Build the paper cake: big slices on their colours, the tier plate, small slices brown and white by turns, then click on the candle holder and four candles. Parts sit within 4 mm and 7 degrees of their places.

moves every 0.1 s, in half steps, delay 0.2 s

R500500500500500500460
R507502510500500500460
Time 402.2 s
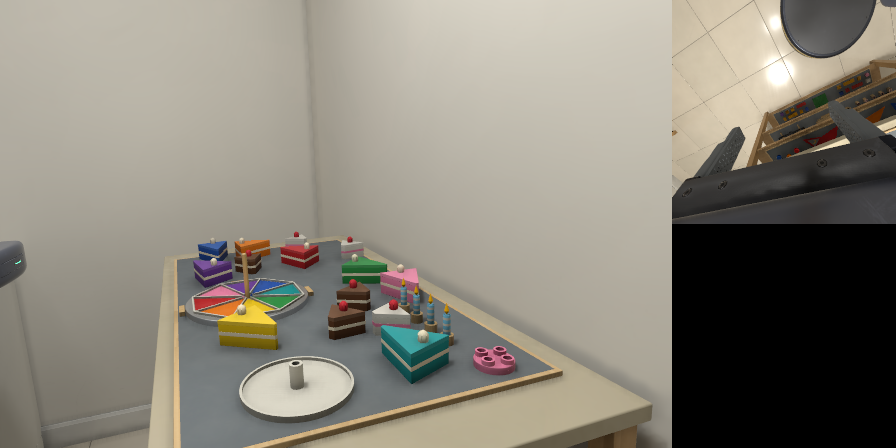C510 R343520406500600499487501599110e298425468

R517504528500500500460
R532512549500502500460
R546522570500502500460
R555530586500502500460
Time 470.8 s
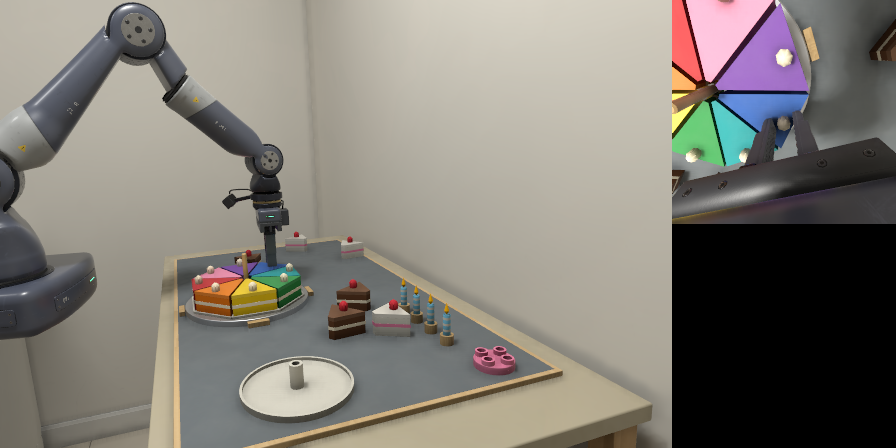C510 R458571505500600499478501597025e407451478

R502446479500500500506
R508446449500498500500
R516454414500496500500
R523472383500494500500
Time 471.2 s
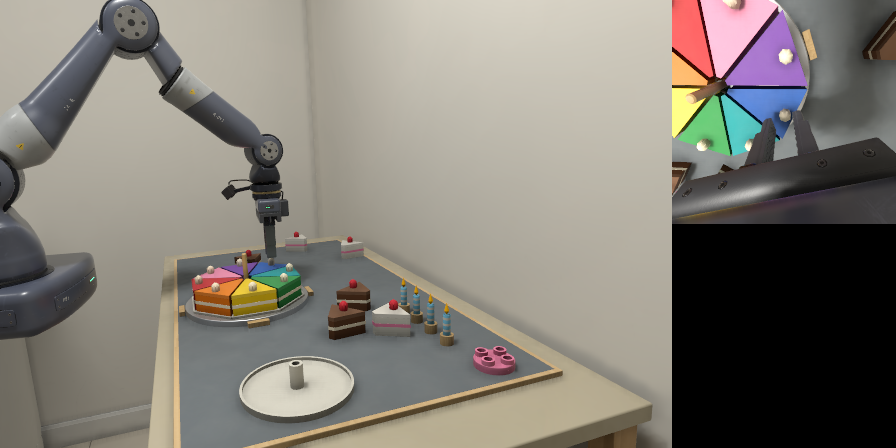C510 R459564503500600499478501597029e404447475

R526488367500494500500
R526496364500494500500
R528500362500494500500
R526504364500494500500
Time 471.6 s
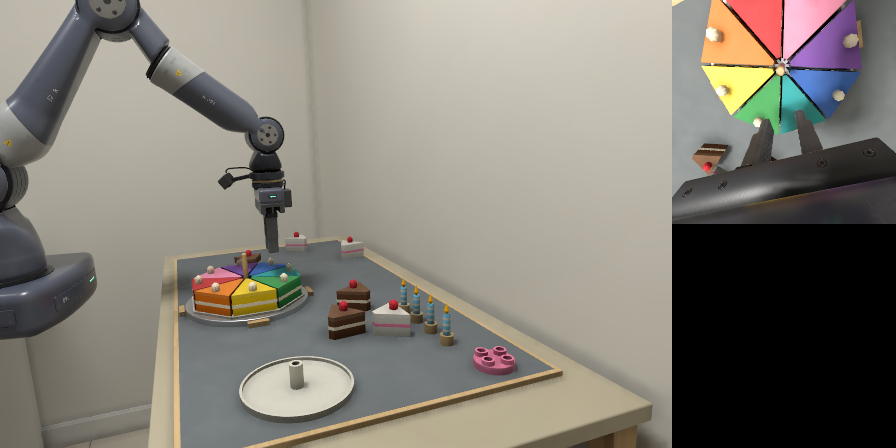C510 R463558480500600500474500597031e403442463

R526504361500494500500
R528504362499494499500
R528504362499494499500
R526506364497494500500
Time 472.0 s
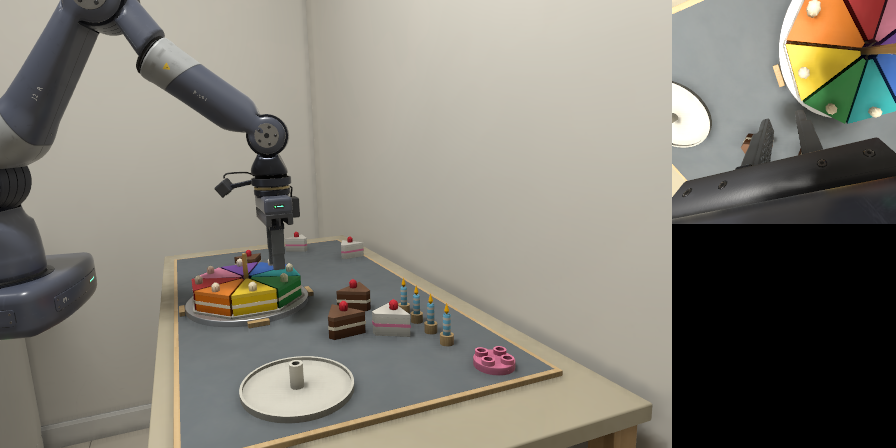C510 R470558446500600501469499595031e407444444

R526508367497494500500
R528514365500494500500
R526528375500494500500
R521550393499494499500
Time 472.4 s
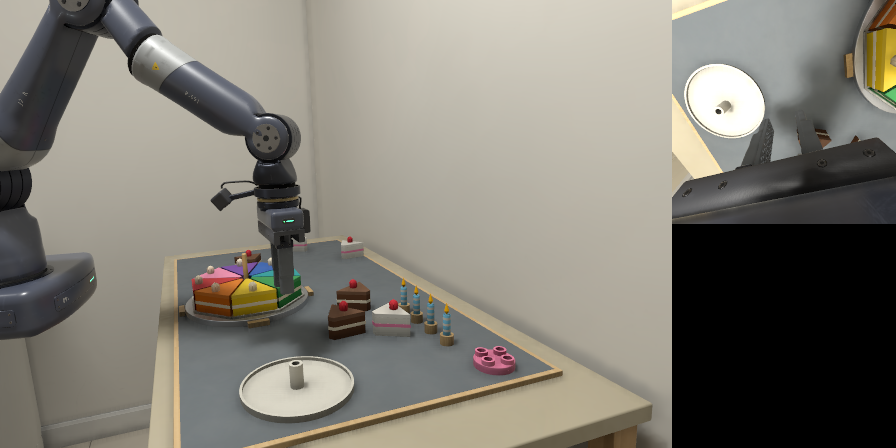C510 R475560420500600500465500594031e411448433

R514566424
R507574458
R503570483
R500552497
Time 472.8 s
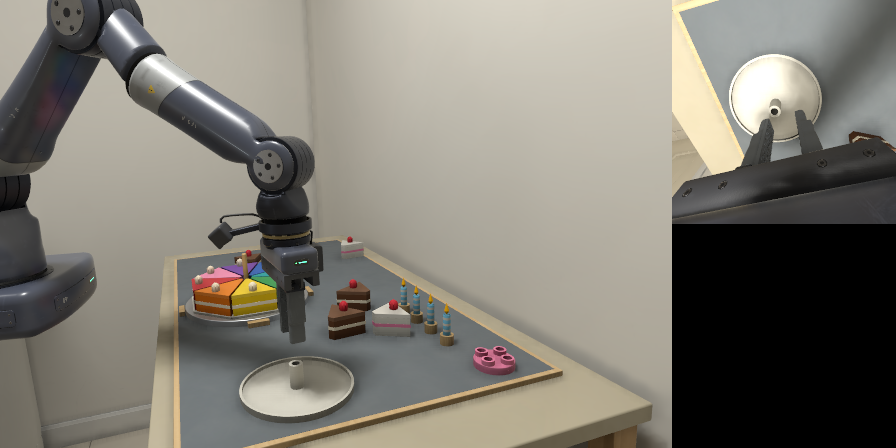C510 R480570397500600500461500592031e417459420

R499530501
hold
R499500501
R499498501
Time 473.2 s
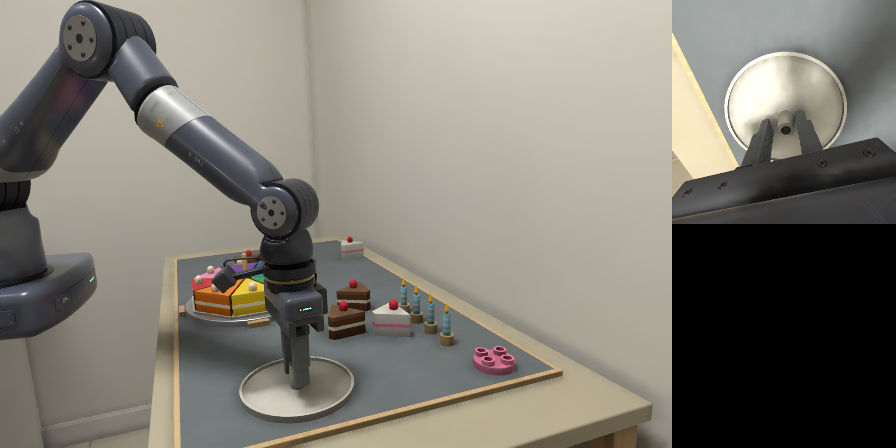C510 R480582394500600500461500592031e421467417

hold
hold
R499498501
hold
R497498503
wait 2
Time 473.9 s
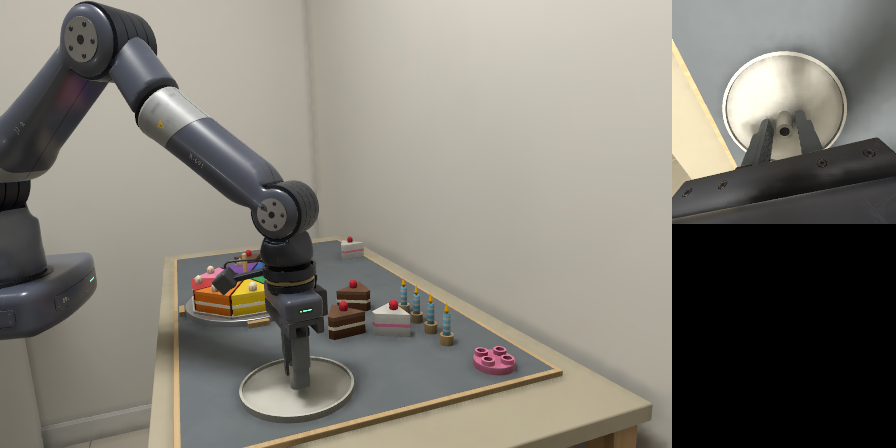C510 R480582395500600500461501592031e421467418

R500498500
R500498500500498500495
hold
R497498500500500500500
R497498500500500500495
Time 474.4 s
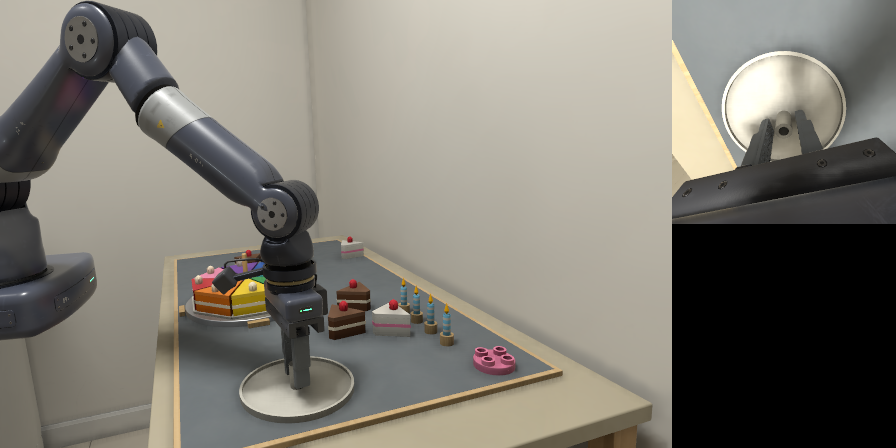C510 R480582395500600500461501592031e421467418

hold
R499500501500500500495
hold
R499500501500500500495
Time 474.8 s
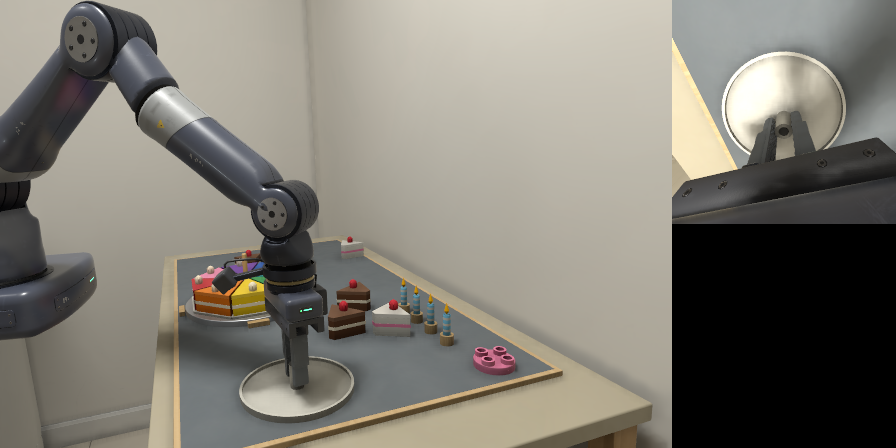C510 R480582395500600500461500592021e421467418

hold
R499500499500500500495
R499496499
R497484500
R496466507
R488454531500502500500
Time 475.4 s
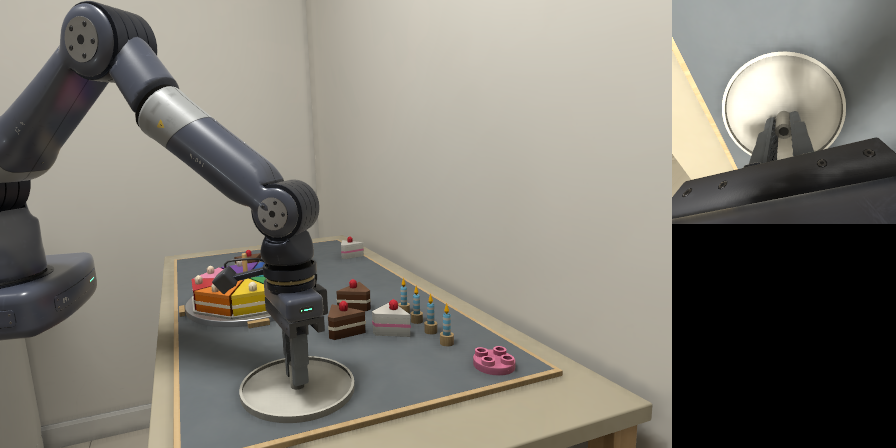C510 R480582395500600500461500592018e421467418

R477448560
R466444589500502500500
R456444609500504500500
R452446619
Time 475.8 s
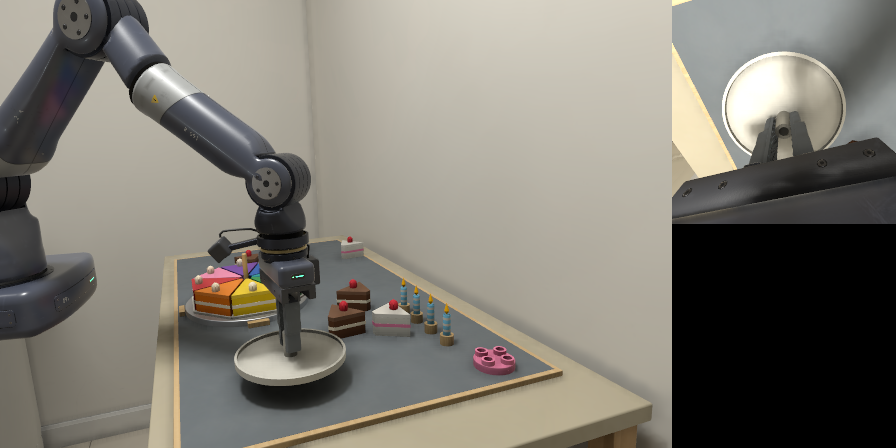C510 R476570407500600499462501592018e415455426

R453450620501502501500
R453452623501504501500
R452456621
R452458621501504499500
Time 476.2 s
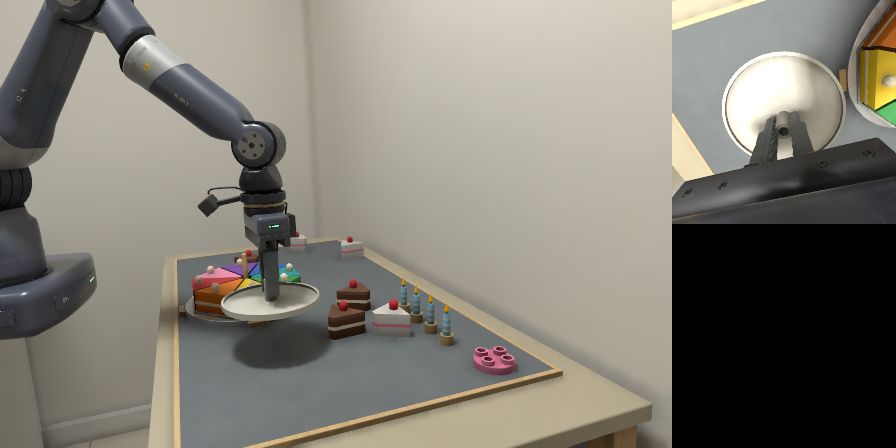C510 R467561430500600499464501593018e408445437

R453464623
R453472626501504501500
R453480626501504501500
R456492612
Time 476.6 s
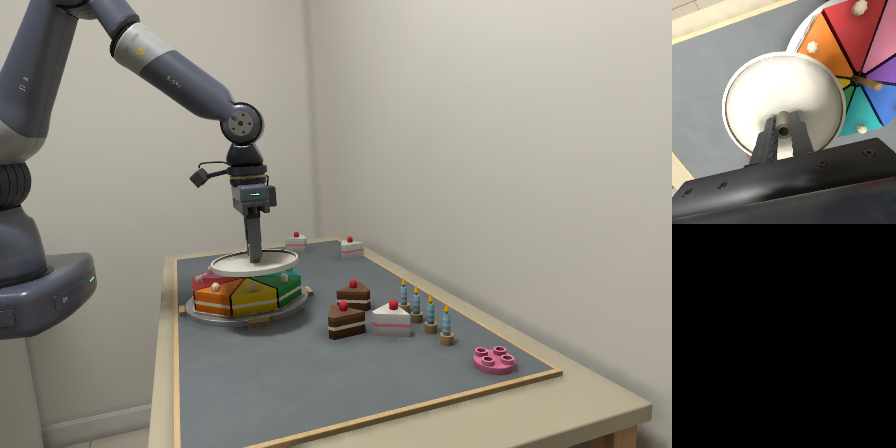C510 R457552457501600499467501594018e397436450

R463502595501502501500
R475512567
R484516539503502500500
R494510514
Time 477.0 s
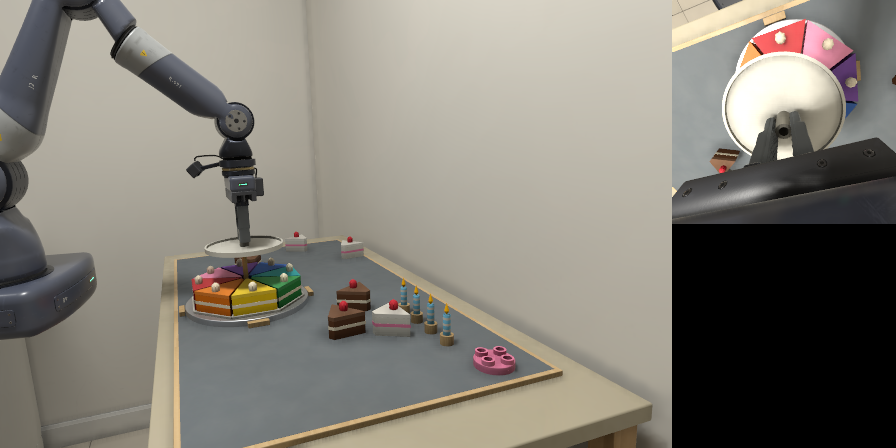C510 R449551480500600499469501595018e391434460

R497502503500500500500
R500498500
hold
hold
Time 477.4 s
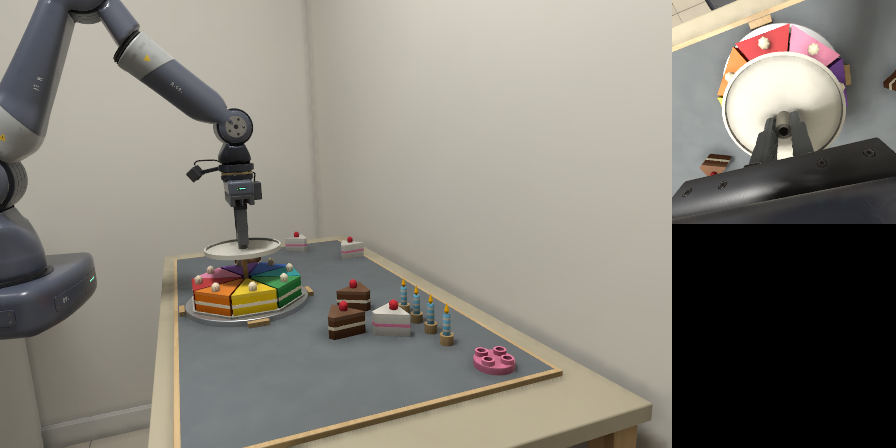C510 R448553484500600500469500595018e392434463

hold
R499500496
hold
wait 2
R499502499
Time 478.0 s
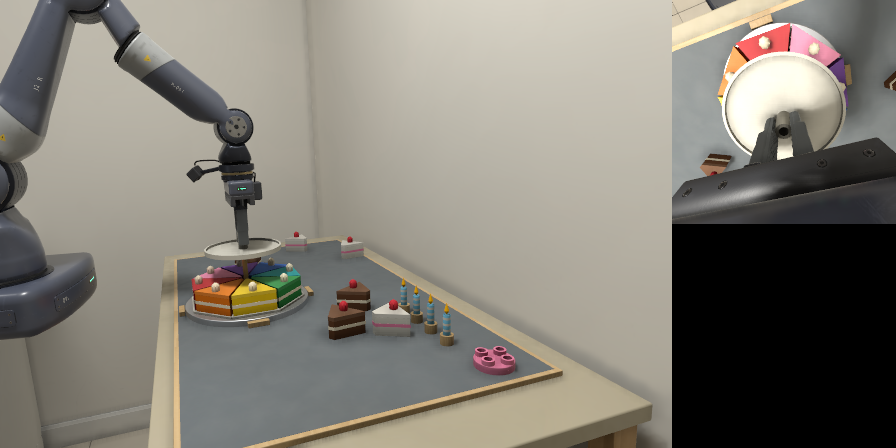C510 R448553483500600500469500595018e392434463

R499504499
R499506499
R501506499
R501506499
R499508499
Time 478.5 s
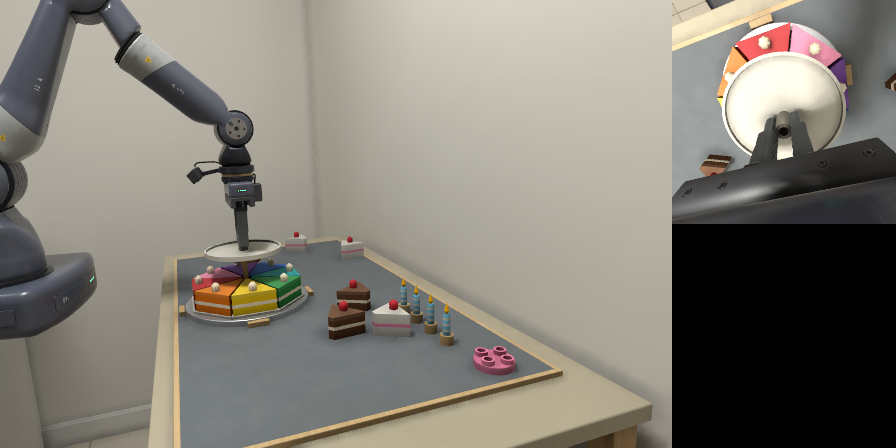C510 R448554483500600500469500595018e392435463

R496510498
R499510499
hold
hold
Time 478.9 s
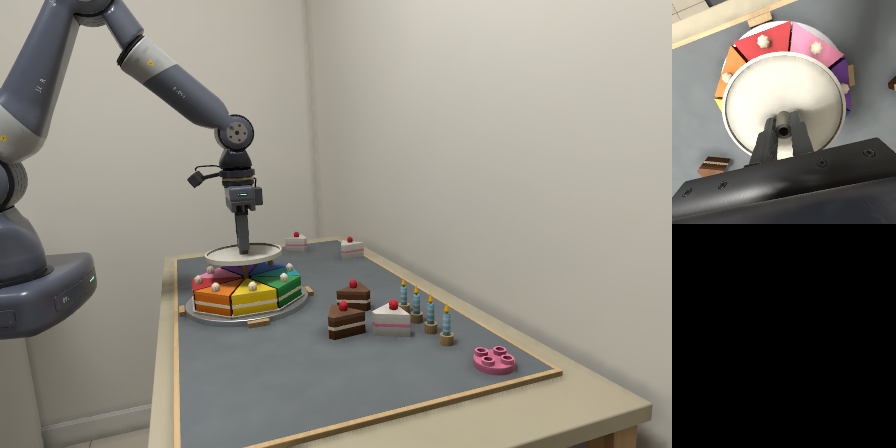C510 R448557483500600500469500595018e394436463

R499498499
hold
R499500499
R499512499
R499526499
R499534499
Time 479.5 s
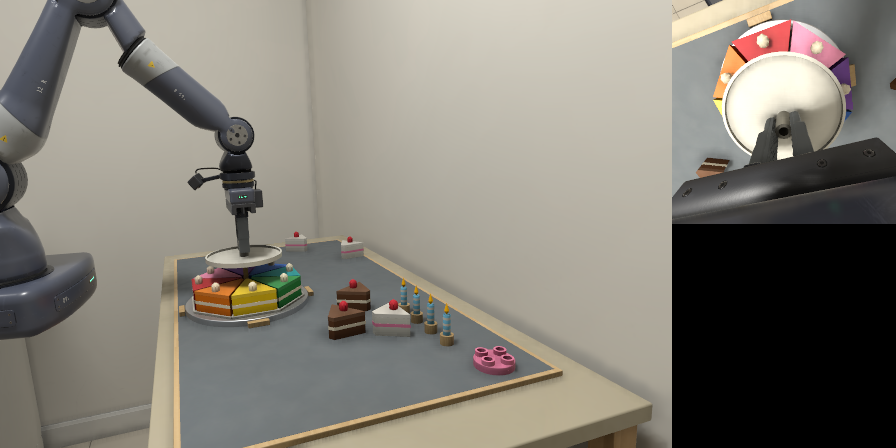C510 R448558483500600500469500595018e395437464

R499536499
R499530499
R499522499
R499512499
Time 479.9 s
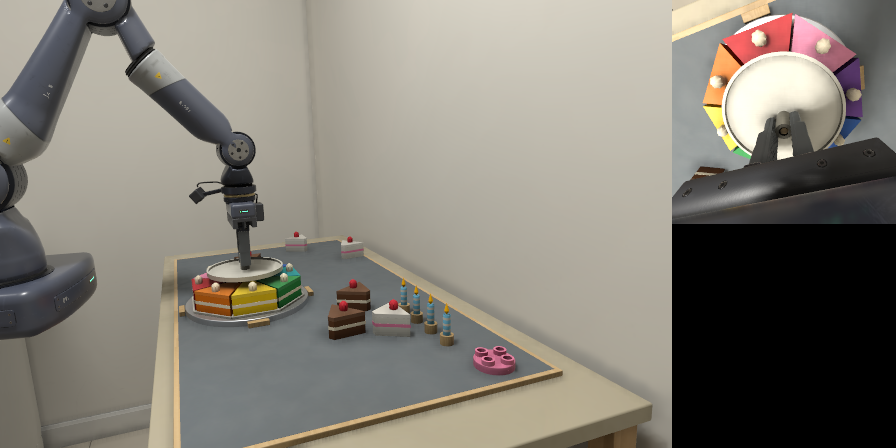C510 R448565483500600500469500595018e398439465

R499504499500500500511
hold
hold
hold
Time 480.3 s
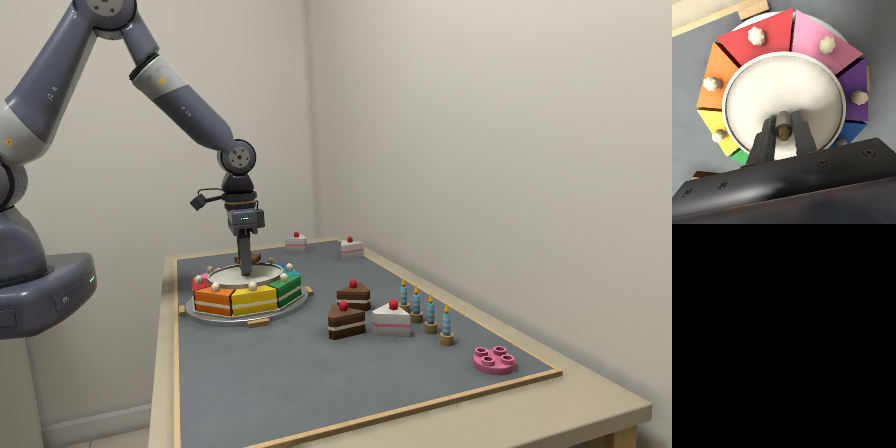C510 R448568483500600500469500595029e401441466

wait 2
R499478499
R499458499
R500444500
R504442507501500499496
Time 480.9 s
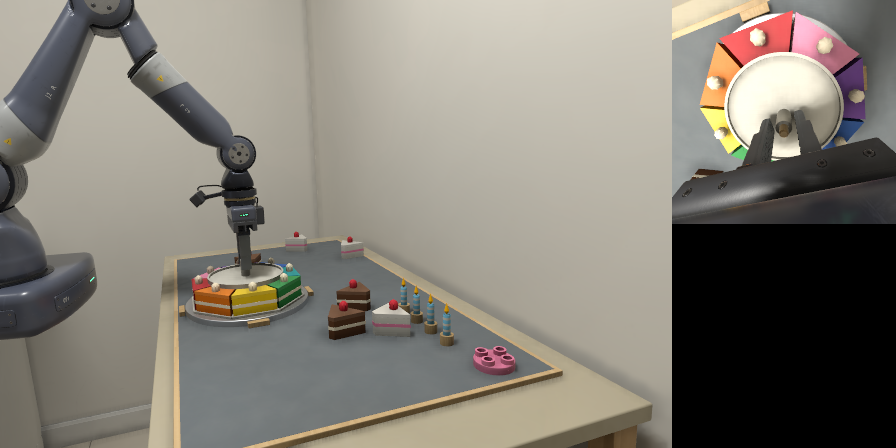C510 R448565483500600500469500595029e399440466

R512456527
R522472550500500497500
R537490578502500496500
R546504599503500494500
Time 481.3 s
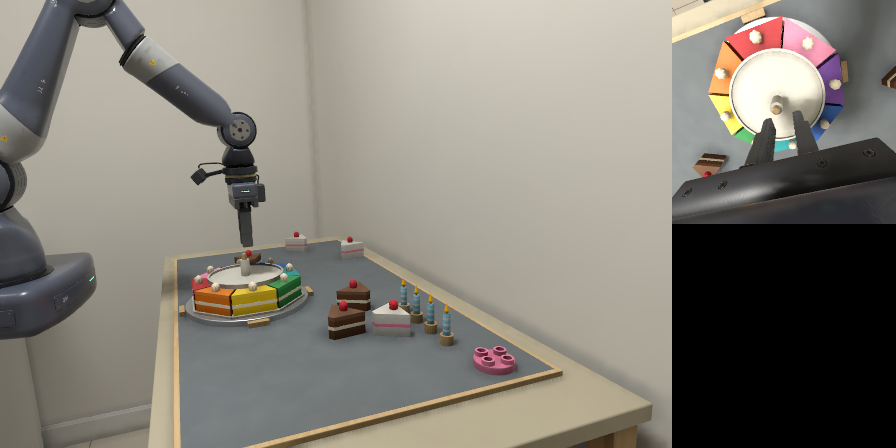C510 R450554488501600500469500595025e393436464

R553514612502500493500
R554518619503500492500
R556522622503500492500
R555524618503500492500
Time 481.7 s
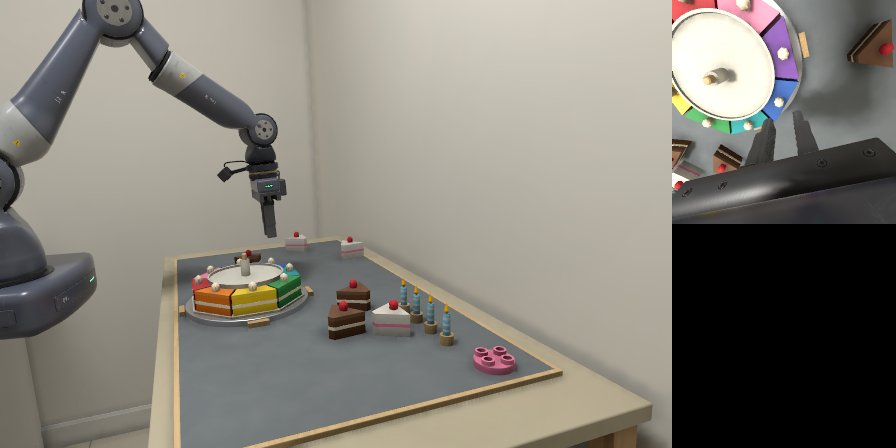C510 R461556510505600501469501595025e399443474

R555526621504500493500
R552526615504500493500
R549524602503500492500
R541522585
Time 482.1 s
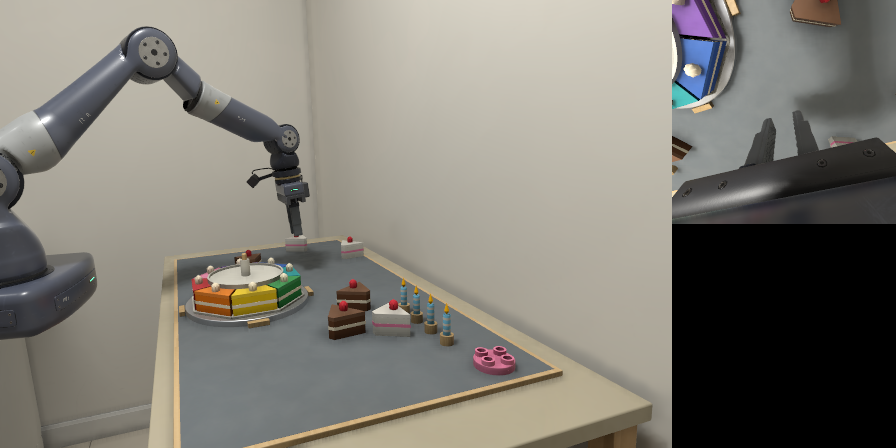C510 R473561537510599503469500595025e407458489

R526518555502500496500
R513514529
R505504512503500497500
hold
